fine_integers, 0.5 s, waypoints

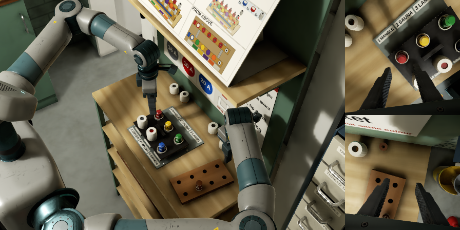R 627 -244 92, 9 0 -100, -5 -100 0, 56. L 555 128 102, 4 0 -100, -56 -83 -2, 48. Base. Camera 54 -696 1202, 37 52 -77, 81 -59 -1
62653,-24433,9177,31355,-746,1365,5625,55520,12811,10202,-29978,9115,-594,4767,0,0,0

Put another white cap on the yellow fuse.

62665,-24434,9159,31349,-743,1355,5625,70884,14881,8529,-31317,1410,-2309,4767,12,15,5
